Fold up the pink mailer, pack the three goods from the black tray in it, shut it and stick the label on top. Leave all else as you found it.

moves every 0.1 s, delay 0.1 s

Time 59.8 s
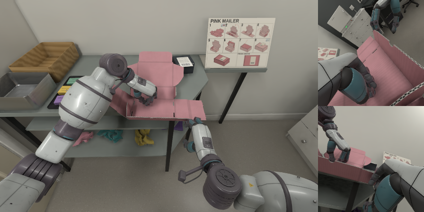C546 R532632337480575563520440578049t522524653i530593655m506593654e648607249 L488626382497597524400496502000t520453652i530439653m506437654e406620291 E500546

hold
hold
R499501502
R501499506499500500500
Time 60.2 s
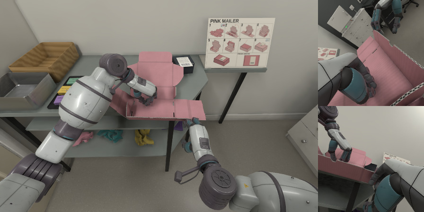C546 R531633337480575563520440578049t522524653i530593655m506593654e648607249 L487626382497597525400496502000t520453652i530439653m506437654e406621292 E500546

R508494518496500501500
R510488529493499501500 Lt501497500
R504485532489497502500e506477522
R495484528485495504500e502477528
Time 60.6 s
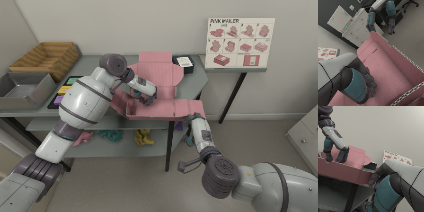C546 R534629345479580557519447582048t522524653i530592654m506593654e650600255 L487626382497597525400496502000t520453652i530439653m506437654e406621292 E500546

R488484522483495504500e498481530
R482486516483495503500e492486532
R476488509483495500500 Lt501498499
R472491503484495495500
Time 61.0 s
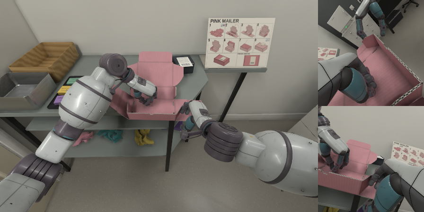C546 R528623352471589534515469594048t522524653i529592654m506593654e647594269 L487626382497597525400496502000t520453652i530439653m506437654e406621292 E500546

R468496496486496490500
R468501491489497487500e462504545
R473507487491498487500i501500500e465504538
R480510487494499490500
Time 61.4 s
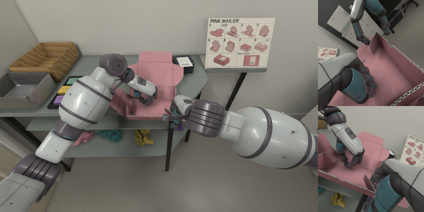C546 R516622348483597515507486599049t522524653i529593654m506593654e632596287 L488626382497597525400496502000t520453652i530439653m506437654e406621292 E500546

R490508492497500494500
R497502501499500498500
R500498511500500501500
R502495520501500502500i500499500
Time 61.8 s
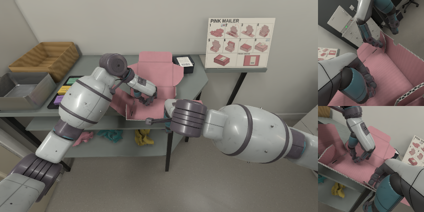C546 R513623346490599512506489599049t522524653i530593654m506593654e628596290 L488626382497597525400496502000t520453652i530439653m506437654e406621292 E500546

R507493528502500503500
R513492529503500506500e516490491
R524495521502500509500e529487479
R533498511501500512500
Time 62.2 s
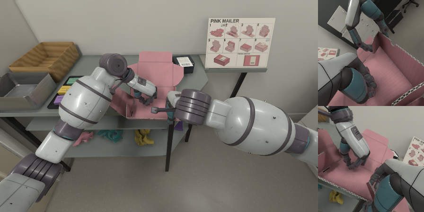C546 R517620356483598515507486599049t522523653i530592654m506593654e635593286 L488626382497597525400496502000t520453652i530439653m506437654e406621291 E500546

R538500502501500515500t499501500
R535500498501500515500
R520500498500500510500
R506501500
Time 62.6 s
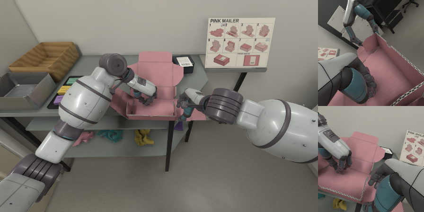C546 R530619357465592516509487599048t521524653i530592654m506593654e650588269 L487626382497597525400496502000t520453652i530440653m506437654e406621292 E500546

hold
hold
hold
hold
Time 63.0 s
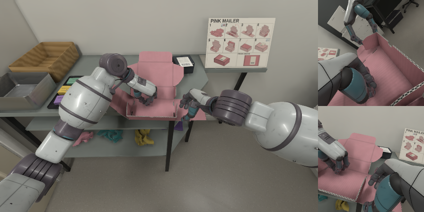C546 R531619357463592515509487599048t521524653i530592654m506593654e650588268 L488626382497597525400496502000t520453652i530439653m506437654e406621292 E500546

R508501508498496506500t500496500i499504500m500504500
R518501515497492512500t500492500i499507500m500507500
R524501521496491515500t500490500i500510500m500510500e522475479
R523501524496490516500t500489500i500511500m500510500
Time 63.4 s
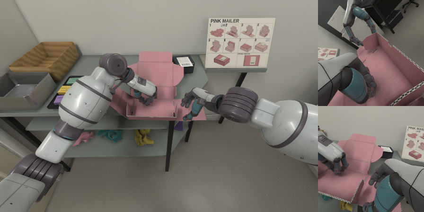C546 R535619360453588510503491600058t521519653i530597655m506598654e656582262 L488626382497597525400496502000t520453652i530439653m506437654e406621292 E500546

R520501528496490515500t500489500i500511500m500511500
R518503530496491515500t500488500i500511500m500511500
R516504532496491514500t501488500i500511500m500511500e497501506
R515505532496491513500t501488500i500511500m500511500e489517508
